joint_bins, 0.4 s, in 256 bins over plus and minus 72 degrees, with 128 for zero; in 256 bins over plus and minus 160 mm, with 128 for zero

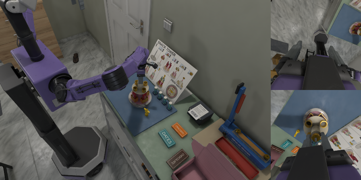R joints 141 46 30 102 -37 -81 -84, 505 -303 212, 0 0 -100, 66 75 0, 36. L joints 157 34 56 78 15 -144 93, 443 226 543, 0 0 -100, 0 -100 0, 94. Torso joints 790. Base. Camera -56 -882 1056, 43 48 -76, 74 -67 0

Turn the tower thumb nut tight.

128 128 128 128 128 128 128 65 128 128 128 128 128 128 128 255 128 128 128 128
